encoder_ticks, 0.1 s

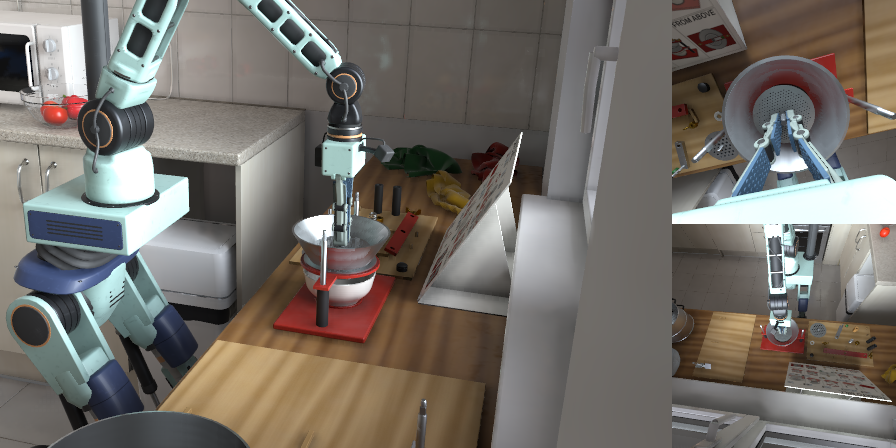R joints 11 22 15 111 -8 47 9, 477 13 148, 1 0 -100, -1 -100 0, 11. Torso joints 344. Base. Camera 786 -1311 663, -22 91 -34, 97 25 3
2169,2301,2216,3315,1959,2579,2147,11,344,0,0,2048

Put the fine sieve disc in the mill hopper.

2162,2318,2209,3318,1948,2566,2156,7,344,0,0,2048
